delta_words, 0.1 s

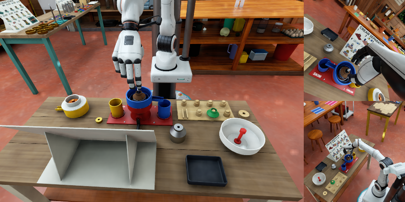R -71 376 581, 1 100 1, -6 1 -100, 52, tips 21 30 177, 33 103 178, 9 103 178, -14 57 93, -31 55 85. Camera 1328, -1 65 76, 100 2 0

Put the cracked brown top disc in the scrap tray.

R down 2 close 1t501501500i500499500m500499500r500500500l500500500
